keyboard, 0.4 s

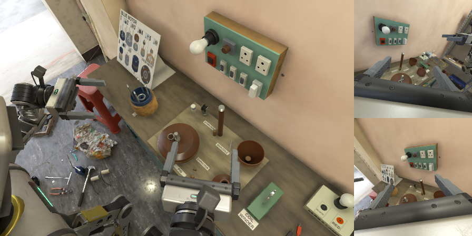R -4 405 173, 17 24 95, 98 4 -19, 110. L -306 455 384, 98 17 -3, -3 -2 -100, 110. Base. Camera 1624, -12 83 54, 99 14 0

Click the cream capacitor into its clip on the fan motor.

B 6 0 -1.3
